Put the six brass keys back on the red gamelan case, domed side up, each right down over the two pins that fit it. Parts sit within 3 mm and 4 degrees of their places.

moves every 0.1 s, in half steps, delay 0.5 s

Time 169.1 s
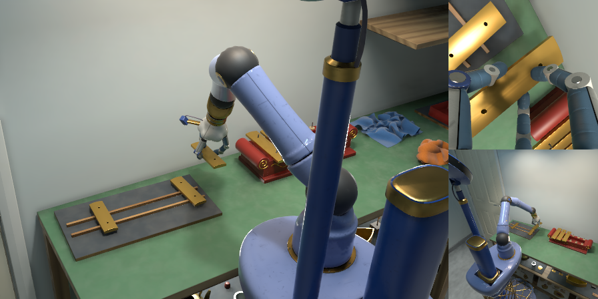C532 R499734614483593534557481580037t500469646i517510644m475515646e512627526

R586494551
R588496550e539522547
R588496550502500499500
R586496551502498499500
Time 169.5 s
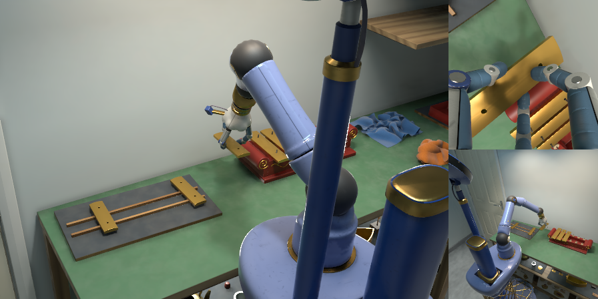C532 R515731623483593534556481580037t500469646i517510644m475515646e521627535

R588494550
R589496552
R586496551502500499500
R586496551
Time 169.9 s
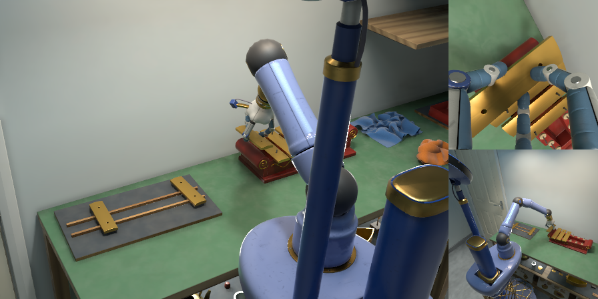C532 R534731635482592534556481581037t500469646i516509644m475515646e530630545

R586494551503498501500e555546540
R585496549
R577500546
R565502536
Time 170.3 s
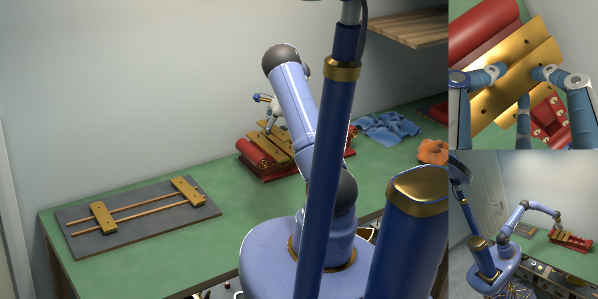C532 R552731646482592534555481581037t500469646i516509644m475515646e540636555

R551506529
R534512520
R523516514502500499500
R511508506
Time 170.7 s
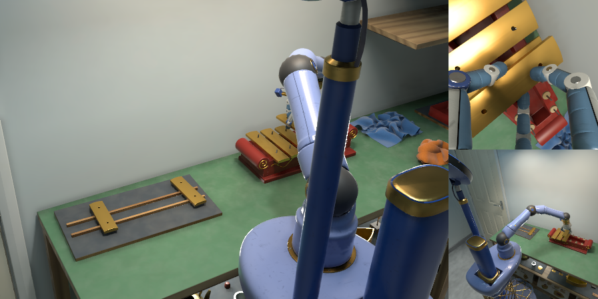C532 R573731659481592534554481582037t500469646i516509644m475515646e553646564

R504500500
hold
hold
hold
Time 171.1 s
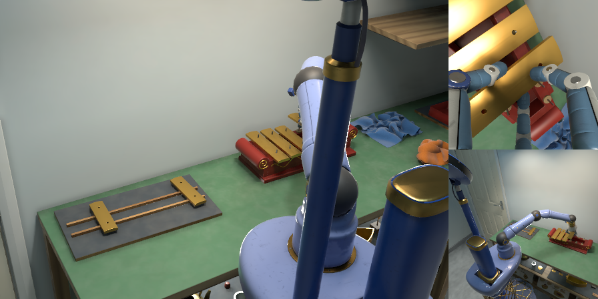C532 R582734664481592535554481582037t500469646i516509644m475515646e563656569

hold
hold
hold
hold
R501502497503500501500
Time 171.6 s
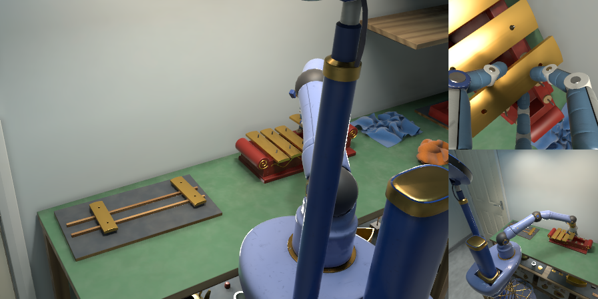C532 R583735665481592535554480582037t500469646i516509644m475515646e565658570

R500510496506502504500
R500512496504502505500
R501510497503500503500
R502506499
R501500497
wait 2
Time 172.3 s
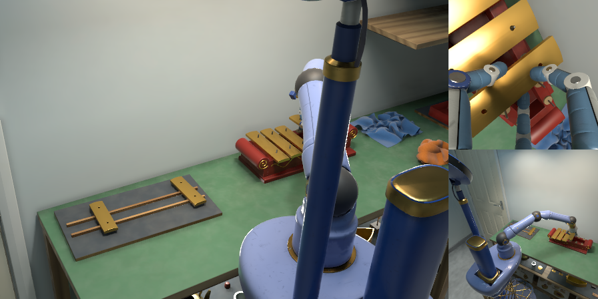C532 R583737665480590538555479581037t500469646i516509644m475515646e565657570

hold
R500500500
R500504500
R502508499498502501500
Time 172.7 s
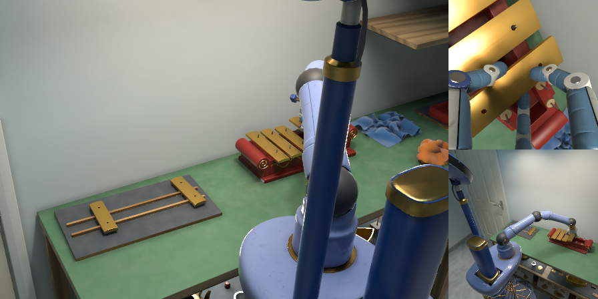C532 R583739665478590539555478581037t500469646i516509644m475515646e565657570

R502506499497502503500
R502506499496500506500
R502506499493498509500
R502506499494500511500
R502506499494500511500
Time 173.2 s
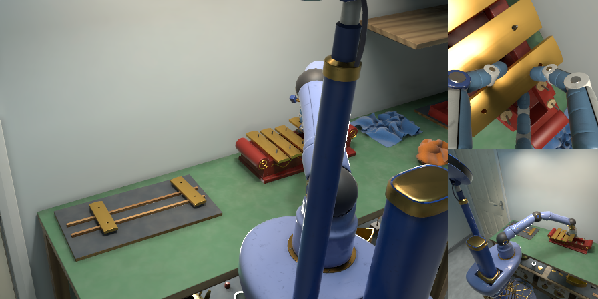C532 R583740665479590539555478581037t500469646i516509644m475515646e565658570

R502504499496500510500
R504504498497500508500t499520492i493496495m519478487
R502502499
R499502498
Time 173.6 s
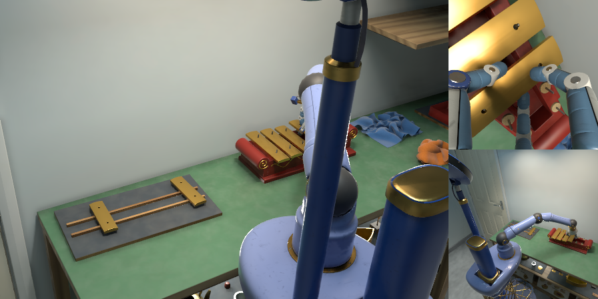C532 R584742665475590536556483581037t500469646i516509644m475515646e568662571

R499502498t499520492i500500501m519477487
R499500498t499520492i502502502
hold
hold
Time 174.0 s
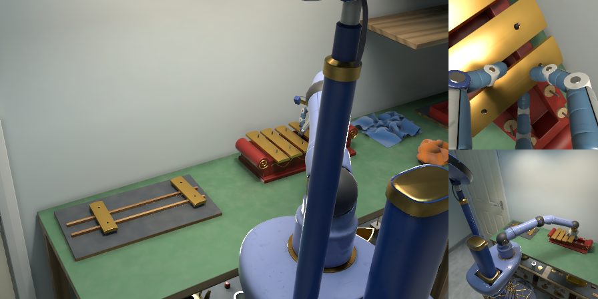C532 R584744665468589533557490581036t500469646i515508644m475515646e573667572

R500502500t499513496i501501501m515487493
R503500501t500503499i500499500m503496499
R503498501t500499500i500499500m499500500
R501494502t500499500i501500500
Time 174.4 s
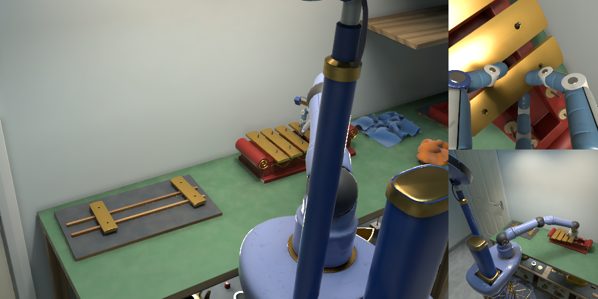C532 R584745665468589533558491581032t500469646i511506641m475516646e574667572

R500488500t500498500i502501500m499500500
R499484498t500498500i503502500m498500500
R499474498t500496500i508505502m496501500
R500464500i514509504m495502500
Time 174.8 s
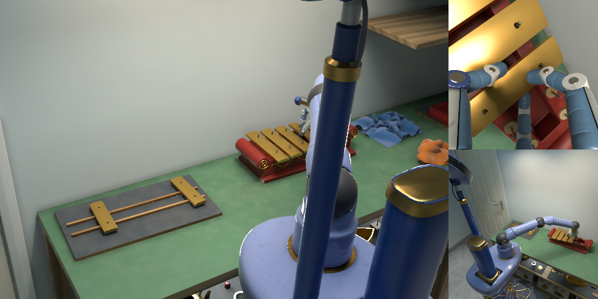C532 R584745665468589533558491581034t500468646i512507641m474517646e574668572

R500456500t500499500i514509504m497501500
R502458499i511507503
R500474500i507504502
R500490500t500500501
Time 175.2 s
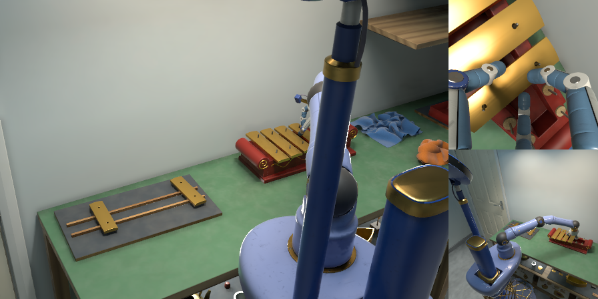C532 R584742665468589533558491581039t500466646i514507641m472517647e574667571

hold
hold
hold
Ri501500500
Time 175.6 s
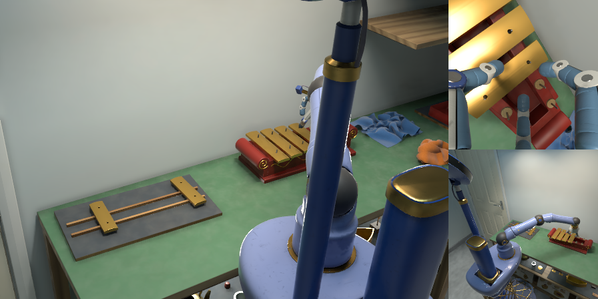C532 R584734665468589533558490581054t500464646i528516646m469519647e574662571

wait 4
R497500497 B500498500
R491500495 B500496500
R489500494 B500493500
R486500493 B499491500
R483498490 B499490500
R479500487 B500489500
R475500487e471482497 B500487500
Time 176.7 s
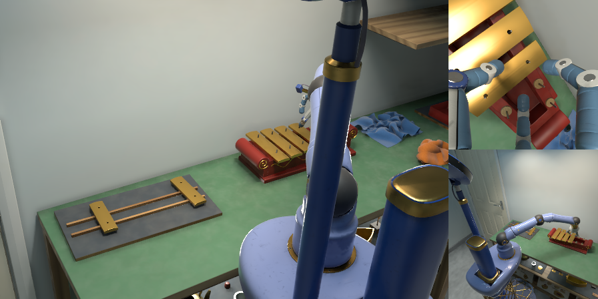C532 R584733665468589533558490581056t500464647i531518646m469519647e574661571

R473500487 B499485500
R475498487 B499484500
R472498485 B499484500
R471500486 B499484500
